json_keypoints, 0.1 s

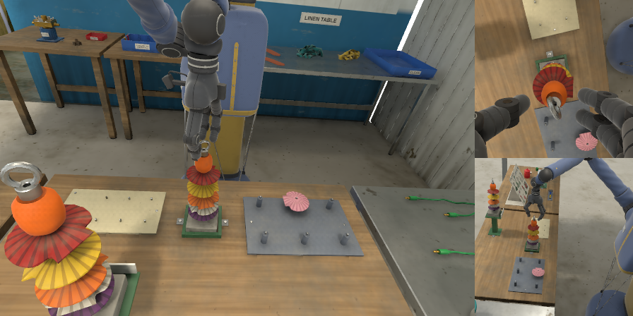R 826 -48 297, 0 0 -100, -96 27 0, 60, tips 0 -42 176, 15 40 178, -15 40 178. Base. Camera 1361 -14 655, -80 8 -60, 4 100 9
{"arm": {"points": [826.1, -47.9, 416.5, 864.4, -58.4, 296.4, 787.3, -36.8, 296.6], "thumb": [0.0, -42.4, 176.1], "index": [15.2, 40.1, 177.9], "middle": [-15.2, 40.3, 177.9]}, "base": [0.0, 0.0, 0.000]}

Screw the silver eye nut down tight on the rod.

{"arm": {"points": [826.1, -48.2, 436.8, 864.6, -58.8, 316.7, 787.0, -37.0, 316.9], "thumb": [0.0, -42.9, 176.2], "index": [15.2, 40.2, 177.8], "middle": [-15.2, 41.1, 177.9]}, "base": [0.0, -0.1, 0.000]}
